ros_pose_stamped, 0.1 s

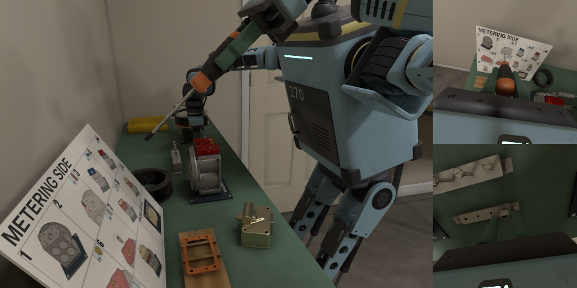R 414 -255 895, -1 -1 -100, 0 -100 1, 30. L 443 364 1252, 73 0 -68, 0 -100 0, 29. Base. Camera 535 779 1276, -18 -92 -35, -98 20 -3
right_pose: {position: {x: 0.4141, y: -0.2550, z: 0.8954}, orientation: {x: 1.000, y: 0.000, z: -0.003, w: 0.003}}
right_gripper: {position: 0.0300}
left_pose: {position: {x: 0.4428, y: 0.3635, z: 1.2524}, orientation: {x: -0.916, y: -0.003, z: -0.400, w: 0.000}}
left_gripper: {position: 0.0289}
base: {forward: 0.0000, left: 0.0000, turn_left: 0.000}

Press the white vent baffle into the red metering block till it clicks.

right_pose: {position: {x: 0.4147, y: -0.2550, z: 0.8860}, orientation: {x: 1.000, y: 0.000, z: -0.002, w: 0.003}}
left_pose: {position: {x: 0.4425, y: 0.3634, z: 1.2529}, orientation: {x: -0.916, y: -0.003, z: -0.401, w: 0.000}}
left_gripper: {position: 0.0111}
base: {forward: 0.0001, left: -0.0001, turn_left: 0.000}
